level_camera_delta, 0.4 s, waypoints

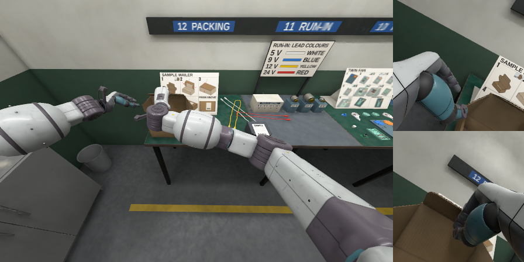R -174 415 641, 1 70 71, 1 -71 70, 0, tips 20 49 152, 26 66 155, 9 55 85. L -358 433 644, 66 58 48, 59 0 -81, 17, tips 22 -32 153, 23 -85 155, 8 -54 92. Base. Head 0 46. Camera 646, 0 72 70, 100 0 0

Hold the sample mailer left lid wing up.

R500500500t501502499i500498500m500501500 L527528521500509500492t500493499i500508498m501500499 B500500500
